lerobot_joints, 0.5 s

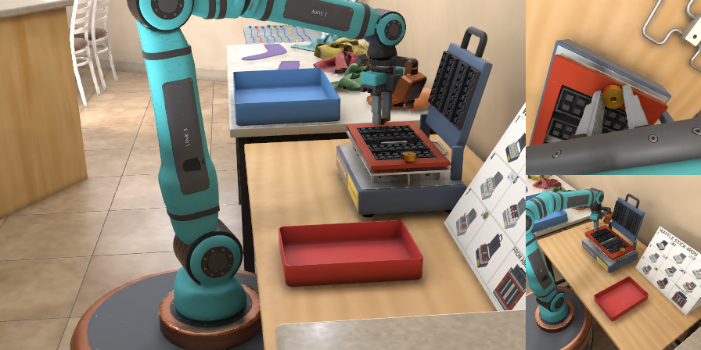R joints -44 -11 117 0 74 70, 402 330 140, 0 0 -100, 44 90 0, 27. Camera 764 -1367 639, -35 87 -35, 93 36 -3
{"j1.pos": -44.1, "j2.pos": -10.9, "j3.pos": 116.9, "j4.pos": 0.0, "j5.pos": 73.7, "j6.pos": 69.9, "grip.pos": 24}

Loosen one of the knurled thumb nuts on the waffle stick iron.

{"j1.pos": -44.0, "j2.pos": -10.9, "j3.pos": 116.8, "j4.pos": 0.2, "j5.pos": 73.9, "j6.pos": 0.5, "grip.pos": 0}
